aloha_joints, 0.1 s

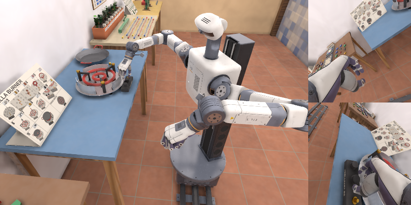R joints 61 90 -59 114 100 -55 -16, 464 -377 70, 0 0 -100, 80 60 0, 23, tips 15 20 124, 16 73 126, 6 43 74, -10 40 67, -21 39 59. L joints 32 114 -17 116 117 -58 -2, 420 410 223, 0 -1 -100, -94 33 -1, 16, tips 15 -31 124, 24 -62 125, 6 -62 125, -10 -40 66, -21 -39 59. Torso joints 557. Base. Camera 632 846 819, -23 -74 -63, -95 30 -1
[0.551, 1.985, -0.295, 2.028, 2.046, -1.015, -0.042, 0.17, 0.015, -0.031, 0.124, 0.024, -0.062, 0.125, 0.006, -0.062, 0.125, -0.010, -0.040, 0.066, -0.021, -0.039, 0.059, 1.056, 1.571, -1.031, 1.996, 1.739, -0.967, -0.271, 0.24, 0.015, 0.020, 0.124, 0.016, 0.073, 0.126, 0.006, 0.043, 0.074, -0.010, 0.040, 0.067, -0.021, 0.039, 0.059, 0.557, 0.000, 0.000, 0.000]

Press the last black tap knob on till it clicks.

[0.550, 1.984, -0.295, 2.028, 2.046, -1.014, -0.042, 0.17, 0.015, -0.031, 0.124, 0.025, -0.062, 0.125, 0.006, -0.062, 0.125, -0.010, -0.040, 0.066, -0.021, -0.040, 0.060, 1.069, 1.572, -1.016, 1.998, 1.747, -0.992, -0.264, 0.24, 0.015, 0.020, 0.124, 0.015, 0.073, 0.126, 0.006, 0.044, 0.074, -0.010, 0.040, 0.066, -0.021, 0.039, 0.059, 0.557, 0.000, 0.000, 0.000]
